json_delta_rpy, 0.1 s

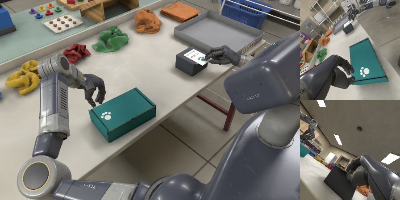R 506 -484 871, 73 54 -42, 33 25 91, 0, tips 16 47 122, 24 60 125, 6 61 124, -10 40 59, -21 39 54. L 579 84 922, -1 3 -100, -22 97 3, 10, tips 15 -34 125, 23 -59 125, 6 -59 125, -10 -40 66, -22 -39 60. Base. Camera -29 382 1555, 53 -49 -69, -68 -73 0

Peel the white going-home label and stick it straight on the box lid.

{"right": {"position": {"x": -0.8, "y": -0.1, "z": 0.5}}}
